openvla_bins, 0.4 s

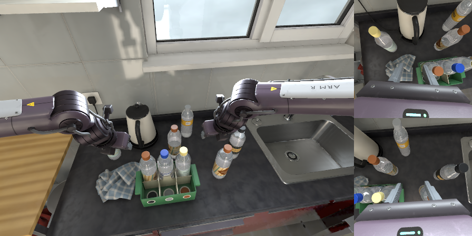R 141 66 637, -7 36 93, 98 -13 12, 62. L -208 105 594, 4 36 93, 100 7 -7, 52. Base. Head 0 44. Camera 1531, 0 -72 -69

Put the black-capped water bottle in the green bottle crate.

201 107 151 133 153 154 144 128 128 128 128 128 128 120 128 128 128 128 128
